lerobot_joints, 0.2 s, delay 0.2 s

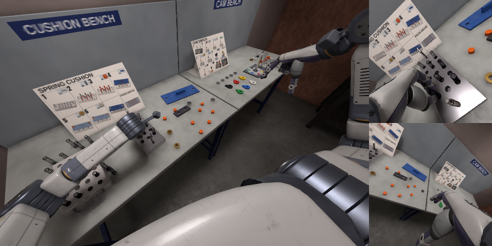R joints -13 69 64 116 83 -106 7, 352 -516 337, 0 0 -100, 100 0 0, 96, tips 15 -12 123, 23 106 124, 6 106 125, -10 41 66, -21 39 60. L joints 53 19 -67 106 21 -102 81, 531 27 72, -2 -2 -100, -97 -25 2, 7, tips 15 -34 124, 25 -57 126, 6 -57 125, -10 -43 56, -22 -42 51. Torso joints 720. Base. Camera 120 -32 588, 59 -27 -76, -41 -91 0
{"right_j1.pos": -13.5, "right_j2.pos": 69.2, "right_j3.pos": 64.3, "right_j4.pos": 115.8, "right_j5.pos": 83.1, "right_j6.pos": -106.2, "right_j7.pos": 7.1, "right_grip.pos": 100, "right_thumb_x.pos": 15.1, "right_thumb_y.pos": -12.3, "right_thumb_z.pos": 123.0, "right_index_x.pos": 23.2, "right_index_y.pos": 105.5, "right_index_z.pos": 124.3, "right_middle_x.pos": 5.9, "right_middle_y.pos": 106.3, "right_middle_z.pos": 125.3, "right_ring_x.pos": -10.4, "right_ring_y.pos": 40.6, "right_ring_z.pos": 66.5, "right_little_x.pos": -21.1, "right_little_y.pos": 38.5, "right_little_z.pos": 59.9, "left_j1.pos": 52.9, "left_j2.pos": 18.7, "left_j3.pos": -67.4, "left_j4.pos": 106.2, "left_j5.pos": 20.9, "left_j6.pos": -102.4, "left_j7.pos": 80.8, "left_grip.pos": 8, "left_thumb_x.pos": 14.9, "left_thumb_y.pos": -34.5, "left_thumb_z.pos": 124.0, "left_index_x.pos": 24.6, "left_index_y.pos": -57.3, "left_index_z.pos": 125.8, "left_middle_x.pos": 6.2, "left_middle_y.pos": -56.6, "left_middle_z.pos": 124.7, "left_ring_x.pos": -10.3, "left_ring_y.pos": -43.0, "left_ring_z.pos": 56.1, "left_little_x.pos": -22.1, "left_little_y.pos": -42.2, "left_little_z.pos": 50.8, "t1.pos": 720.1, "forward.pos": 0.0, "left.pos": 0.0, "turn_left.pos": 0.0}

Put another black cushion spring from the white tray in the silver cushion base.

{"right_j1.pos": -13.5, "right_j2.pos": 69.3, "right_j3.pos": 64.1, "right_j4.pos": 115.7, "right_j5.pos": 83.1, "right_j6.pos": -106.1, "right_j7.pos": 7.1, "right_grip.pos": 100, "right_thumb_x.pos": 14.9, "right_thumb_y.pos": -12.0, "right_thumb_z.pos": 123.1, "right_index_x.pos": 23.1, "right_index_y.pos": 105.7, "right_index_z.pos": 124.2, "right_middle_x.pos": 6.0, "right_middle_y.pos": 106.3, "right_middle_z.pos": 125.3, "right_ring_x.pos": -10.5, "right_ring_y.pos": 40.9, "right_ring_z.pos": 66.7, "right_little_x.pos": -20.7, "right_little_y.pos": 38.5, "right_little_z.pos": 59.7, "left_j1.pos": 52.9, "left_j2.pos": 18.1, "left_j3.pos": -68.6, "left_j4.pos": 105.7, "left_j5.pos": 19.4, "left_j6.pos": -102.7, "left_j7.pos": 81.0, "left_grip.pos": 0, "left_thumb_x.pos": 16.8, "left_thumb_y.pos": -48.6, "left_thumb_z.pos": 119.5, "left_index_x.pos": 22.5, "left_index_y.pos": -47.8, "left_index_z.pos": 122.0, "left_middle_x.pos": 6.0, "left_middle_y.pos": -51.8, "left_middle_z.pos": 122.3, "left_ring_x.pos": -10.5, "left_ring_y.pos": -43.2, "left_ring_z.pos": 56.0, "left_little_x.pos": -21.6, "left_little_y.pos": -41.8, "left_little_z.pos": 51.0, "t1.pos": 720.1, "forward.pos": 0.0, "left.pos": 0.1, "turn_left.pos": 0.0}
